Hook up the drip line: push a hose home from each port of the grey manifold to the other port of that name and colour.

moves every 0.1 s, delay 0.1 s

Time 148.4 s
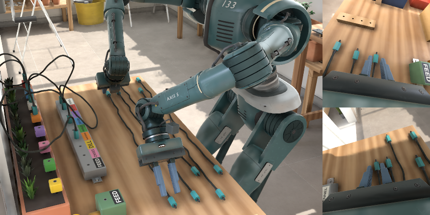C528 R452670601476571566594500534024e462584623 L506670451524571433406500466024e546587456

R498511504 L501510497e503511498
R499507501 L500507499e499504500
L500503500
R500503500
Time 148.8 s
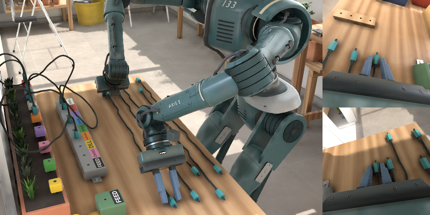C528 R451672602476571566594500534024e462586623 L506672450524570433406500466024e546590456

hold
R500503500500500500500
R500503500500500500476 L500503500500500500476
hold
hold
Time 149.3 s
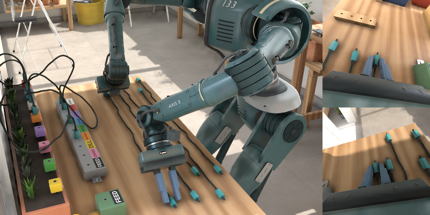C528 R452672602476570567594499534015e462586623 L507672451525570433406500466015e546590456

hold
R498501499 L498501499501500501500
R497489498495503501500 L496489501503498505500
R497475496491506503500e501477517 L493475503504495508500
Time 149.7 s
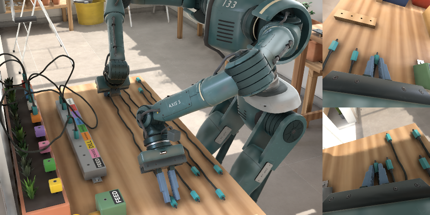C528 R451671602477572566594501533014e462585624 L506671450524572434406498465014e547589455

R497462494487508504500 L490463505506492511500
R496459492486509505500 L487460505507490513500
R492458490484510505500 L482459503508489514500e514481496
R490461490485510505500 L479462502508490514500e510483498
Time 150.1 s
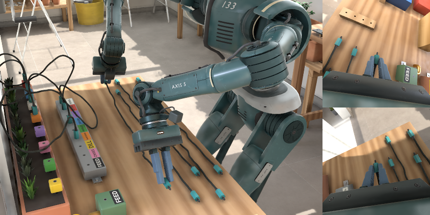C528 R449655598479582553597513519014e464573635 L501655452518581444413486452014e554582453

R487461489485511505500 L475462501507490514500
R487463488485511505500 L474464501507490514500
R485463487484510505500 L472464500508489514500
R485465487484510505500 L471466500508489514500
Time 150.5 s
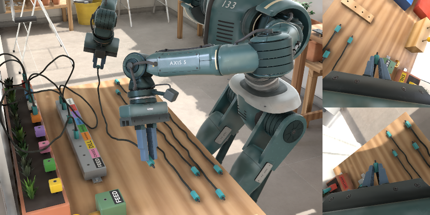C528 R444641594480590539598521503014e466568642 L491642453510588454424477440014e556578453

R484467486484510505500e507487513 L469467502508490515500
R485471485484510505500e506490510 L468469504507490515500
R485474484485510506500 L467472506507490514500
R486477482485510505500 L466475508508490514500
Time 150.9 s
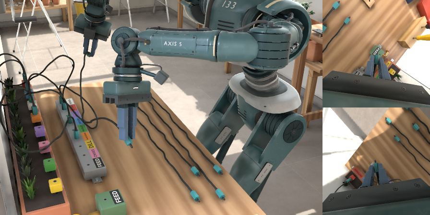C528 R437627587476595519594527480014e469563648 L477627454495594466442470424014e553574455

R486480481484510505500 L465478510508490514500e488493507
R487483480484510505500 L465480512508490514500e486493508
R487486479484510506500 L464481515507490514500e484495509
R487490478484510506500 L462484518508490515500e482497510
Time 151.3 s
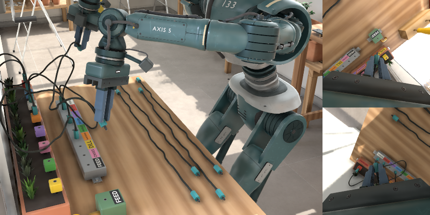C528 R432619579470596501588528461014e469562650 L462618459481595476460470413014e546572458

R488493477484510505500 L461487520508490515500
R488495477485510505500 L461489521508490515500
R489497476485510505500 L461491523507490514500
R489499475484510506500 L460492524507489514500
